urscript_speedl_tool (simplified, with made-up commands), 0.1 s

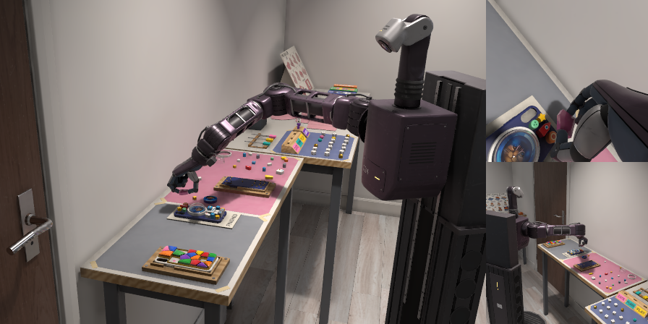R -161 620 1417, 0 100 0, -100 0 4, 13, tips 14 21 90, 14 56 91, 5 36 60, -8 34 53, -18 34 48. Base. Camera 1500, 1 34 94, 100 -3 0

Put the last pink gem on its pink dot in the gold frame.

speedl(in_tool([0.263, 0.018, -0.003, 0.01, 0.04, -1.04]), a=5)
rq_move(219)
set_thumb([0.000, 0.000, 0.000])
set_index([0.000, 0.000, 0.000])
set_middle([0.000, 0.000, 0.000])
set_ring([0.000, 0.000, 0.000])
set_little([0.000, 0.000, 0.000])
set_base([0.000, 0.000, 0.00])
